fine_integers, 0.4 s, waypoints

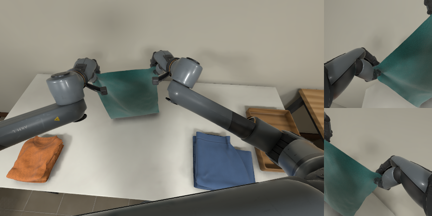R 609 -60 1218, 36 24 -90, 91 13 40, 0, tips 18 43 122, 24 58 125, 6 57 124, -13 51 121. L 608 178 1217, 41 6 -91, -91 13 -40, 0, tips 15 -45 122, 24 -55 124, 6 -57 125, -13 -50 121. Base. Head -9 56. Camera 120 -11 1670, 55 -9 -83, -16 -99 0
60875,-6049,121763,18799,22609,6446,0,1779,4336,12204,2449,5822,12523,560,5659,12441,-1291,5086,12104,60792,17835,121694,-18390,20674,-3260,0,1469,-4463,12162,2424,-5529,12412,560,-5651,12509,-1280,-4961,12095,0,0,0,-1566,9788

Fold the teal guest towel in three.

57406,-6090,118771,18983,22813,6248,0,2196,7162,10711,2246,3689,11602,560,4657,11940,-1299,5078,12105,57223,17852,118677,-18518,20838,-3005,0,2115,-7181,10743,2326,-3782,11616,560,-4576,11933,-1304,-5133,12092,1,0,-8,-1562,9769
